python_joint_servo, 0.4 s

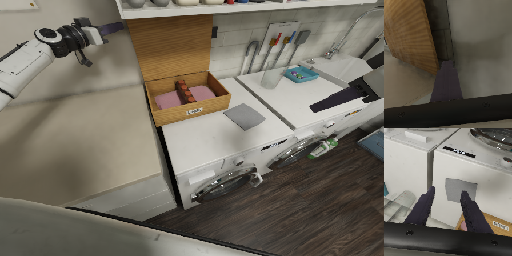R joints 139 65 -118 118 92 -76 16, 494 -299 259, 50 0 -86, -50 82 -29, 52. L joints 73 58 -58 61 134 -22 -58, 763 443 351, 95 -30 0, 30 95 0, 0. Torso joints 365. Base. Camera 147 14 481, 64 12 -76, 18 -98 0
right.servo_j([2.417, 1.128, -2.065, 2.055, 1.599, -1.325, 0.275])
right.gripper.move(0.052)
left.servo_j([1.277, 1.021, -1.005, 1.073, 2.331, -0.381, -1.014])
left.gripper.move(0.000)
torso.move(0.365)
base.move(0.000, 0.000, 0.000)

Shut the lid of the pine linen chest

right.servo_j([2.417, 1.127, -2.065, 2.054, 1.600, -1.325, 0.274])
left.servo_j([1.286, 1.000, -1.001, 1.039, 2.323, -0.390, -1.022])
